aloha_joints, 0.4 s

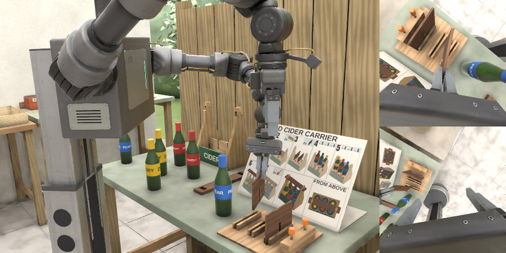R joints 128 33 -120 105 -75 29 157, 514 -271 409, 0 0 -100, 0 -100 0, 110. L joints 85 21 -106 92 -55 8 -127, 507 70 152, -11 -36 -93, -95 30 0, 5. Torso joints 775. Camera 461 -1043 592, -16 96 -23, 99 15 -5
[1.484, 0.370, -1.842, 1.603, -0.966, 0.142, -2.208, 0.05, 2.240, 0.569, -2.096, 1.824, -1.303, 0.502, 2.746, 1.00, 0.775]

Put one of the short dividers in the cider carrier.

[1.493, 0.590, -1.780, 1.862, -0.982, -0.009, -1.891, 0.00, 2.240, 0.569, -2.096, 1.825, -1.303, 0.501, 2.747, 1.00, 0.775]
